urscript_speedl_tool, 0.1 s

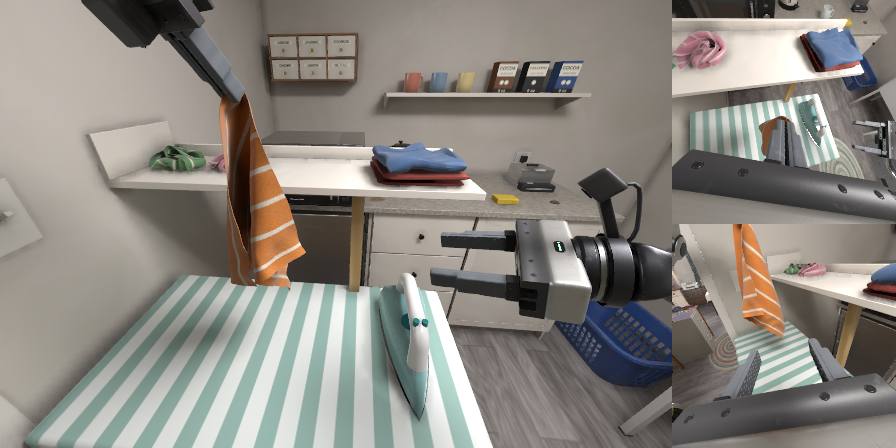R 141 190 261, -84 25 48, 47 -11 88, 67. L -122 1 324, 31 76 57, 88 0 -48, 2. Base. Head 14 29. Camera 1385, 0 48 88, 100 0 0

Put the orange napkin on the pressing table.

speedl(in_tool([0.008, 0.024, 0.045, 0.25, 0.03, -0.06]), a=5) # right
rq_move(101) # right
speedl(in_tool([0.000, 0.000, 0.000, 0.00, 0.00, 0.00]), a=5) # left
rq_move(255) # left
set_base([0.000, 0.000, 0.00])
set_head([0.00, 0.00])
